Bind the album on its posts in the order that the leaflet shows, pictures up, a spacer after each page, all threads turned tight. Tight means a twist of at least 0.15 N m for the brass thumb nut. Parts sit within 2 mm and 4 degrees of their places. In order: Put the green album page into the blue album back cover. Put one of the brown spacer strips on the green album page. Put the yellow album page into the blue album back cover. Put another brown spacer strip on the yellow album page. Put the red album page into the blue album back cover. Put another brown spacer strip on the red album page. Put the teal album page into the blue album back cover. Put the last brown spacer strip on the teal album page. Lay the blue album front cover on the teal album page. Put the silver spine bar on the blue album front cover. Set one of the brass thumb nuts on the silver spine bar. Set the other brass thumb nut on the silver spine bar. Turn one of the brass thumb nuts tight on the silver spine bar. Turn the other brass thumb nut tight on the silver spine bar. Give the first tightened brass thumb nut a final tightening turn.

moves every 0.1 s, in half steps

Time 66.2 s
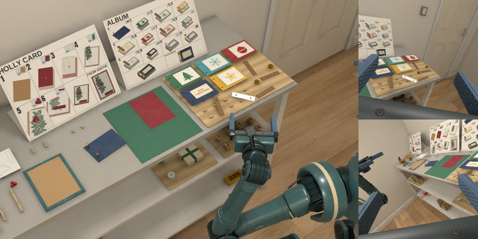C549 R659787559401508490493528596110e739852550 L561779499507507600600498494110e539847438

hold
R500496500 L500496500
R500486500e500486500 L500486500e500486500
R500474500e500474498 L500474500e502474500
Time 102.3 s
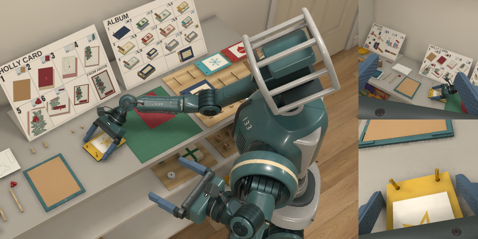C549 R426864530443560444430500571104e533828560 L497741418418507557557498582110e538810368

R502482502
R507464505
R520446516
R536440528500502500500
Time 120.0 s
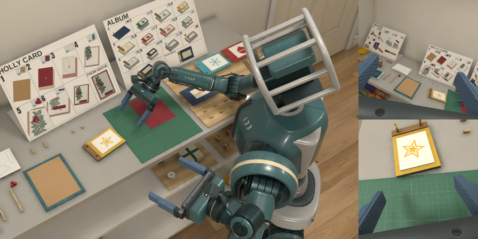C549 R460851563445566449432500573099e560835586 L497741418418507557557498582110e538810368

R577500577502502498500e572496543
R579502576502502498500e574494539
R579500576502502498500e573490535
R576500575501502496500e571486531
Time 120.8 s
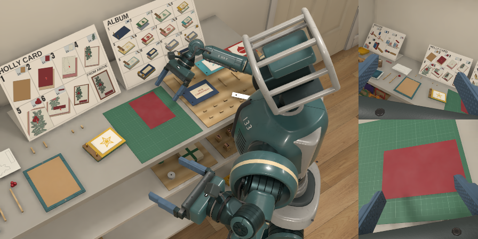C549 R493851596445569453435500576099e592829600 L497741418418507557557498582110e538810368

R576502575502502498500e558482509
R577502577503502496500e553480507
R577500577e547480508
R576500575502502498500e543482504
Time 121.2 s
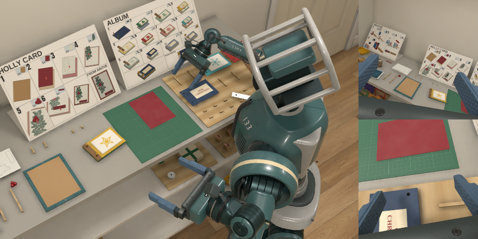C549 R510851612446571455436500577099e604825602 L497741418418507557557498582110e538810368

R576502575501504496500e539482503
R579502576
R579502578502502498500
R577502577504504497500
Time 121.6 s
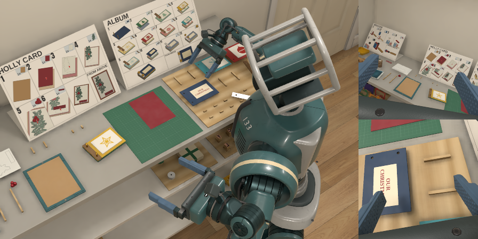C549 R525851627446572457438500578099e611821603 L497741418418507557557498582110e538810368

R576502575
R579502576501502496500
R579502578501502496500
R577502577501504496500
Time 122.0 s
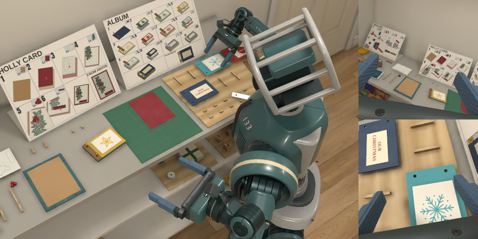C549 R543851645446573459439500580099e615816605 L497741418418507557557498582110e538810368

R579502576503504496500
R579502576
R576502575503502496500
R569504568
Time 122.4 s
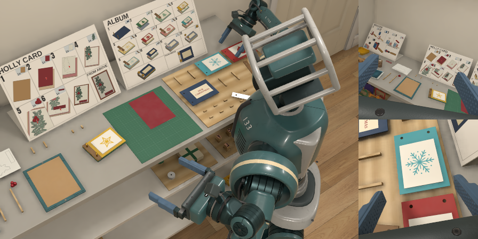C549 R558851659447575461441500581099e613807611 L497741418418507557557498582110e538810368

R553504552502502498500
R535502536502502498500
R518502518
hold
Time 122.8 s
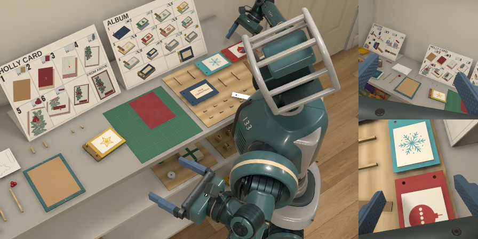C549 R566851667447576462441500581099e608801615 L497741418418507557557498582110e538810368

hold
hold
R494510497
R489522493
R484532488
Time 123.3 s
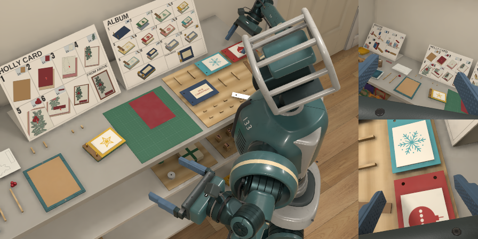C549 R565854667447576462442500581099e608802615 L497741418418507557557498582110e538810368

R482536486
R487534490
R491526495
R498520498
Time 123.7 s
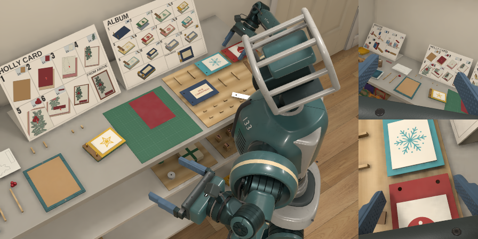C549 R562861664447576462441500581099e607806613 L497741418418507557557498582110e538810368

R500518500
R500510500
hold
hold
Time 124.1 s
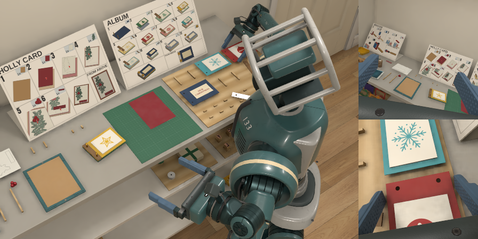C549 R562863664447576462442500581099e606807613 L497741418418507557557498582110e538810368

R500500500
R500500500500500500485
hold
hold
hold
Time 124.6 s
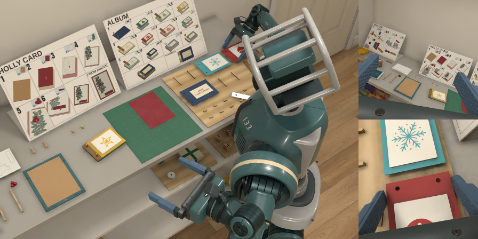C549 R562863664447576462442500581094e606807613 L497741418418507557557498582110e538810368

R500490500
R498474498e510500497
R484466486e521508489
R459468461e532522482
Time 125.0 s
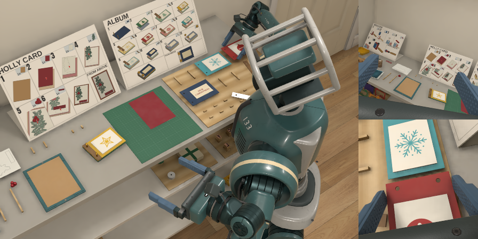C549 R561859664447576462442500581094e609807612 L497741418418507557557498582110e538810368

R440476441498498500500e531530474
R430486430498496500500e520534471
R426496425
R424500425498498502500
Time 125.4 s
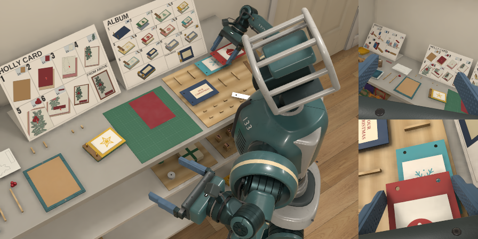C549 R547855649449577461440500580094e614814607 L497741418418507557557498582110e538809368

R424500425498496502500
R422498426
R422498426
R423498423500498502500
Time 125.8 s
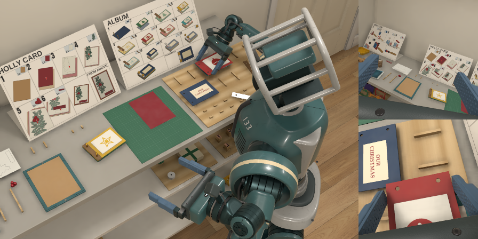C549 R532855635449576460439500579094e613819604 L497741418418507557557498582110e538810368

R424500425500496502500e475520495
R424500425e467520498
R424498425498496500500e464516501
R424498425e460514501
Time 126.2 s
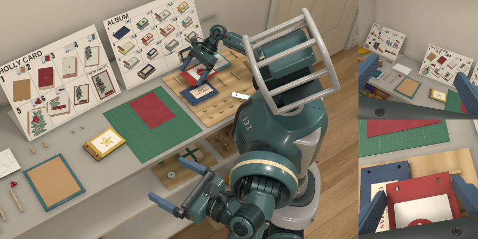C549 R516855619450576459437500578094e607822604 L497741418418507557557498582110e538810368

R424498427e456514500
R424500427500498502500e449516499
R424500425500496502500e443518495
R424500425e436520492
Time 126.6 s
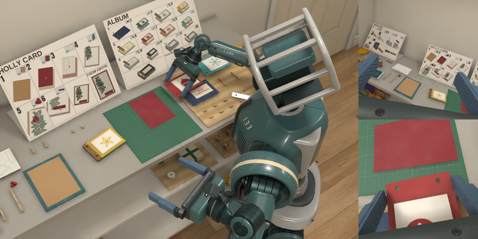C549 R498855601451576458435500576094e596826603 L497741418418507557557498582110e538810368

R424498427500498500500e434520486
R426498427500498500500e429520483
R426498427500496500500e426518477
R426500425
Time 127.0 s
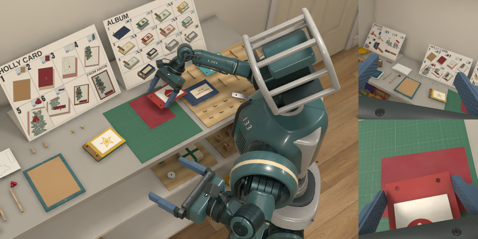C549 R481854585452576457433500575094e581830599 L497741418418507557557498582110e538810368

R426498427500498500500
R426498427500498500500
R426498427500498502500
R426500427500498502500
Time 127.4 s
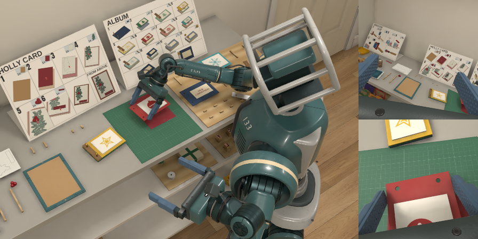C549 R465854569453576456432500573094e564832593 L497741418418507557557498582110e538810368

R424498427500498500500e423500452
R424498427500496500500
R426498425
R426498427500498502500
